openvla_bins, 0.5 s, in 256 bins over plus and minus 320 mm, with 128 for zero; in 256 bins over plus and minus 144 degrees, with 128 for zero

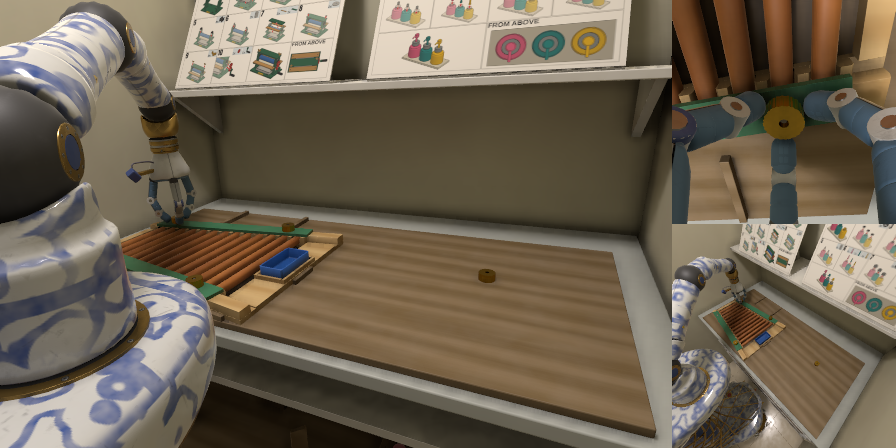R -368 -20 1011, 6 94 33, -50 -26 83, 29, tips 0 -22 147, 20 12 147, -20 11 147. Base. Camera 1147, -5 -94 -32

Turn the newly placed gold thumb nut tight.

128 128 128 125 74 109 53 128 128 128 128 128 128 128 128 128 128 128 128
